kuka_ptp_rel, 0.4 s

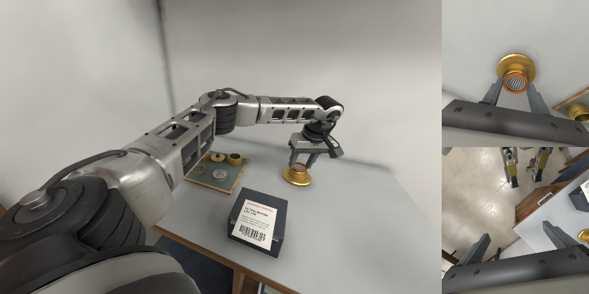R joints 123 40 -73 108 -51 115 -100, 306 -152 303, 0 0 -100, 0 100 0, 110. L joints 98 31 -101 62 -92 86 -97, 598 257 61, 13 15 -98, -78 63 0, 50. Torso joints 388. Base. Head 52 29. Camera 96 71 387, 54 68 -49, 78 -62 0

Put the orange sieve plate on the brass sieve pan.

L: PTP_REL {A1 -0.53, A2 0.05, A3 -0.13, A4 -0.07, A5 -0.20, A6 -0.56, A7 -0.01}
L: GRIP(43.5)
